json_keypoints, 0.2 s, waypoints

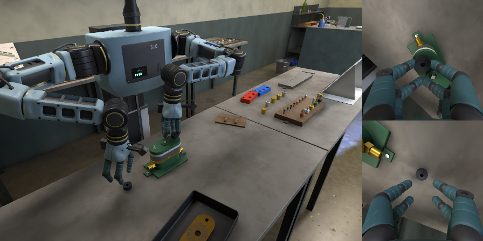R 315 -282 66, -9 -6 -99, 57 -82 0, 37, tips 19 -27 131, 19 27 131, -19 27 131, -19 -27 131. L 315 -66 117, -6 -9 -99, 86 -51 0, 22, tips 18 19 130, 19 -19 131, -19 -5 126, -19 5 127. Base. Camera 834 -503 554, -63 60 -49, 70 72 -2
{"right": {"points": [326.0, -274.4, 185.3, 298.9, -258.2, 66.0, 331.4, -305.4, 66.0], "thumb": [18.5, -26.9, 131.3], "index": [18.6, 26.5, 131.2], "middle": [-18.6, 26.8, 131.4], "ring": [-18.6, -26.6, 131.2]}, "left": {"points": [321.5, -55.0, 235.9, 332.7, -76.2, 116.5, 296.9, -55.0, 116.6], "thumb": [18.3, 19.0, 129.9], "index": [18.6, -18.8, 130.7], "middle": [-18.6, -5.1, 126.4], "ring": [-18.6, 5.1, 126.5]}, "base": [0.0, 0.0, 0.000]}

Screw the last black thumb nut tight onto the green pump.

{"right": {"points": [326.0, -274.2, 185.3, 298.9, -258.1, 66.0, 331.4, -305.3, 66.0], "thumb": [18.5, -27.1, 131.3], "index": [18.6, 26.9, 131.3], "middle": [-18.6, 27.2, 131.4], "ring": [-18.6, -26.9, 131.3]}, "left": {"points": [319.8, -52.1, 236.5, 313.2, -68.8, 117.1, 302.8, -44.2, 117.2], "thumb": [18.3, -3.3, 120.4], "index": [18.6, 16.1, 111.7], "middle": [-18.6, 13.7, 114.2], "ring": [-18.6, -14.6, 114.5]}, "base": [0.1, 0.1, 0.000]}
